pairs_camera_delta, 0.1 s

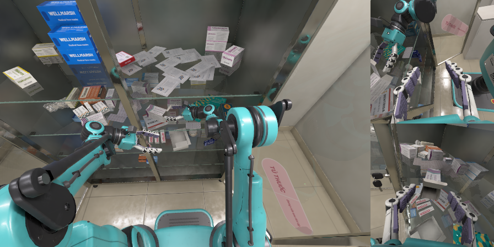R -87 -66 888, -84 -5 54, 40 -71 57, 85. L -132 88 686, 78 22 59, 25 75 -61, 70. Camera 737, 0 -63 -78

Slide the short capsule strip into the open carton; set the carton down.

R: position x=-44 y=-5 z=+26 rotation rx=-0.1 ry=+0.0 rz=+0.0 grip=-7 | L: position x=+0 y=+0 z=+0 rotation rx=+0.0 ry=+0.1 rz=+0.0 grip=-1
